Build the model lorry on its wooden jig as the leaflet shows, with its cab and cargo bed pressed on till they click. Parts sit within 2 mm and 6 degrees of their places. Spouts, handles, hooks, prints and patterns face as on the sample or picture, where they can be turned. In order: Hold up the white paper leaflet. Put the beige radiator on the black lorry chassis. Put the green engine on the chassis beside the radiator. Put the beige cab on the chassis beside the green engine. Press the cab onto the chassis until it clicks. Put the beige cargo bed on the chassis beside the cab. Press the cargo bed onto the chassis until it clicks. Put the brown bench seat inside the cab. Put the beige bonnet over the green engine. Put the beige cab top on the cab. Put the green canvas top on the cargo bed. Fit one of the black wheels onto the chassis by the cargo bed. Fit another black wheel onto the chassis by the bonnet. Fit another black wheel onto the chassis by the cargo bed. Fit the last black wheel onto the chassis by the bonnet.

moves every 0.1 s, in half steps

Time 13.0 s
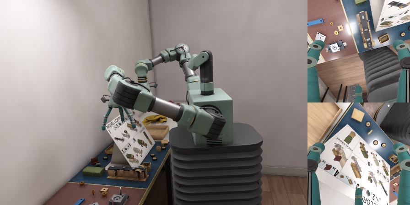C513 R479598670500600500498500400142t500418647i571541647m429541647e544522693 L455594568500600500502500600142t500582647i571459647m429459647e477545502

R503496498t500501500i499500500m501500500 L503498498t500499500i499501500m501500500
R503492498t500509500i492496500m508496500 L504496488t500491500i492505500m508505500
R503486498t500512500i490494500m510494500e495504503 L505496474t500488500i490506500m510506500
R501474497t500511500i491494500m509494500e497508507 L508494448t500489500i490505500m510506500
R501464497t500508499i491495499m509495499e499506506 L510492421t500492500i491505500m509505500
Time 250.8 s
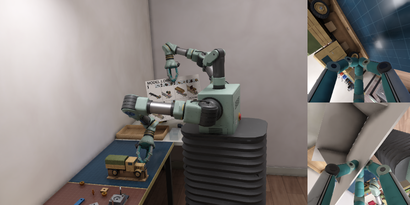C513 R529574751508597475529474408000t500492646i505505646m495505646e585539737 L476657593480565427517576563000t500508647i507496645m493496646e470575583

hold
hold
L509480492502498501500i498501499
L515462484506496502500t500507501i505497501m495495501
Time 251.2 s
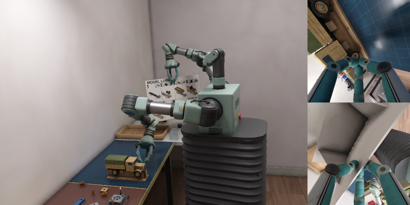C513 R528574751508597475530474408000t500492646i505505646m495505646e585539737 L477656593480566427516576564000t500508647i507496645m493496646e470575583

L521432466519488504500t500524501i520488502m479486502e492456424
L517408448534478505500t500533501i527484501m471482501
L497394425549464505500t500524499i525485500m473485500
L474392408563454503500t500516498m484491499
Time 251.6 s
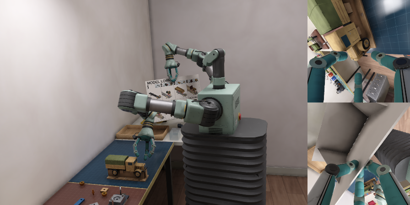C513 R529574751508597475530474408000t500492646i505505646m495505646e585539737 L478643585487578438505563578061t500539647i533481647m466479647e469566566

L450406400567448498500t500507499
L437422397565446497500m498499500
L433444402555452494500t500501500i501500500
L438462413542460494500m500501500
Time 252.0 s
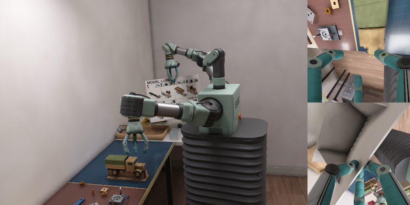C513 R528573751508597475530474408000t500492646i505505646m495505646e585539737 L469632571503594467482533593071t500544647i537478646m462477647e478562525

L453478429526474495500
L468488446t500499500m501501500
L482494467m501501500
hold
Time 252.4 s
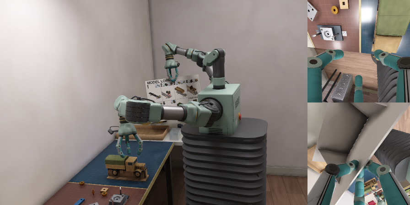C513 R528573751508597475529474408000t500492646i505505646m495505646e585539737 L464630563507597475475526593070t500543647i537478646m462478647e484565512

L499498492
hold
hold
hold
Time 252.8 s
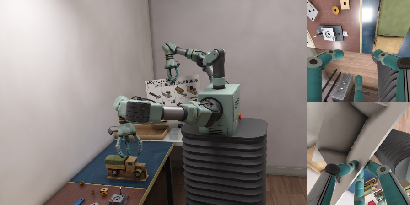C513 R528574751508597475530474408000t500492646i505505646m495505646e585539737 L464630563507597475475526593070t500543647i537478646m462478647e484565512

B503502505
B512506519
B524512537
B531516548
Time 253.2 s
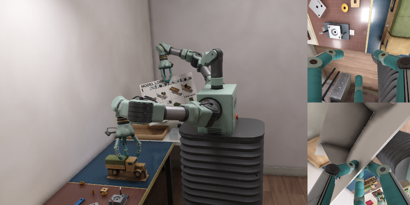C513 R512573746509597476536474411000t500492646i505505646m495505646e572539736 L461629553508597475468526591070t500543647i537478646m462478647e484565506

B532516549
Ri474483477 B526513539
B514507522
hold
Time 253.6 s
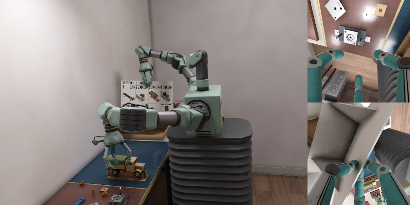C513 R484574735513597478545474414000t500492646i506504646m496505646e545539733 L453632539512597477459526588070t500543647i537478646m462478647e485565493

hold
hold
L493502501500500500500
L486508497
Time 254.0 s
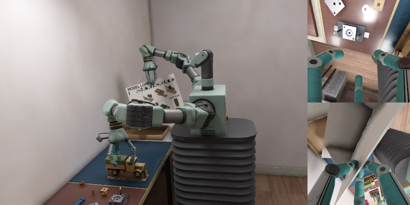C513 R489574737512597477545474414000t500491646i506504646m496505646e546539733 L457630541510597477459526588070t500543647i537478646m462478647e485565493

hold
hold
L509494497
hold
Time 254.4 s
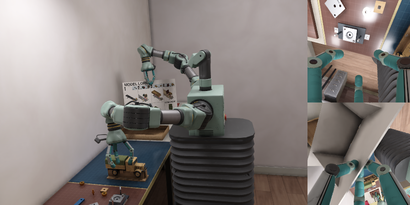C513 R488573736512597477545474414000t500492646i506504646m496505645e546539733 L455630540511597477459525588070t500543647i537478646m462478647e485565493

Ri473483476
hold
hold
hold
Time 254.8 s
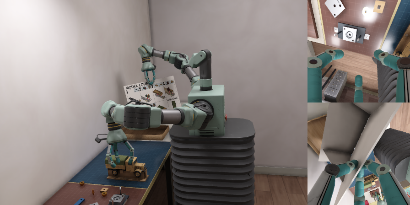C513 R488574737512597477545474414000t500491646i506504646m496505645e546539733 L455630540511597477459526588070t500543647i537478646m462478647e485565493

R499494487
R498494474499498501500
R491498459499494501500
R485502446499492501500
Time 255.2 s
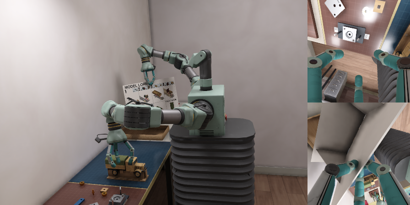C513 R487574733512597477546474415000t500491646i506504646m496505645e546539733 L456630540511597477459526588070t500543647i537478646m462478647e485565493

R481504433501490501500
R477504423501488501500
R477504417501484501500
R476504416501484501500
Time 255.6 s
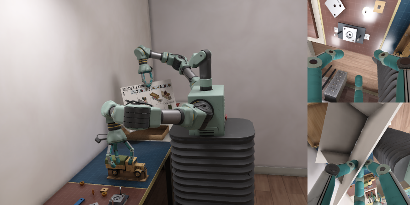C513 R483576722513597479552475418000t500491646i506504646m496504645e543541733 L455630540511597477459526588070t500543647i537478646m462478647e485565493

R477504414501482501500
R476506413501482501500
R476506413499480501500
R476506413499480501500
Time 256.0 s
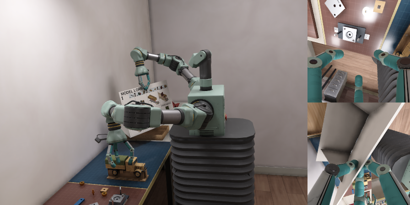C513 R479577710515597481559476423000t500491646i506504646m496504645e537542731 L456630540511597477459526588070t500543647i537478646m462478647e485565493

R474506414499480501500
R476504416500480500500
R476506416501480501500
R477506414500478500500
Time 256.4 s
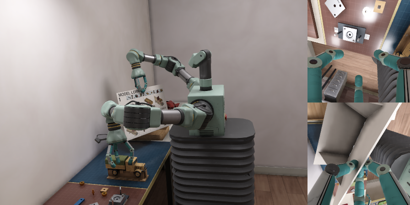C513 R474579695517597483568476431000t500491646i506504646m496504645e530543727 L455630540511597477459525588070t500543647i537478646m462478647e485565493

R477508414500478500500
R477508414500476500500
R477508414500476500500
R476508416499476501500
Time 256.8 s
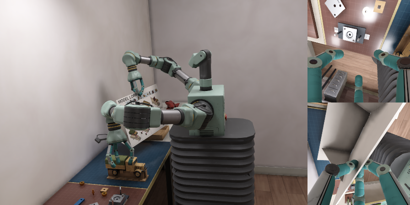C513 R470582682519597486577476441000t500491646i506504646m496504645e521543721 L455630540511597477459525588070t500543647i537478646m462478647e485565493

R477510417499476501500
R477512417499476501500
R478514419500476500500
R478514419500474500500
